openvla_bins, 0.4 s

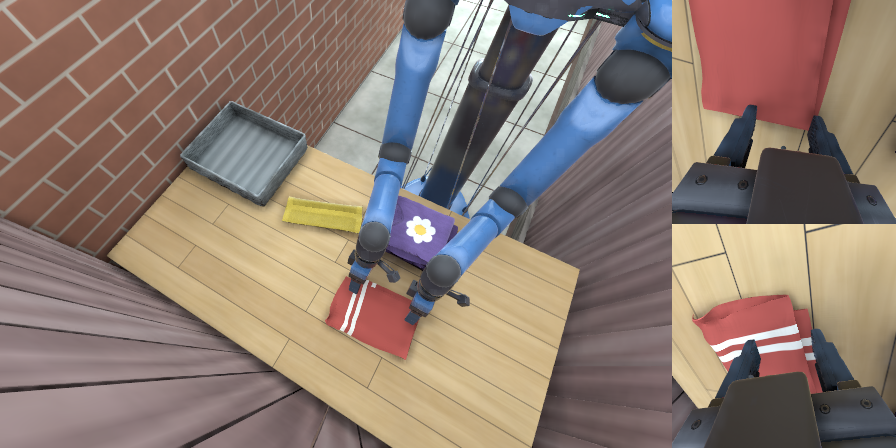R 70 170 940, -11 62 78, 49 -65 58, 60. L 227 248 901, -10 62 78, 49 -65 58, 60. Base. Camera 977, -3 -41 -91

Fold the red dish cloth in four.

129 127 130 128 128 128 162 129 128 129 128 128 128 163 128 128 128
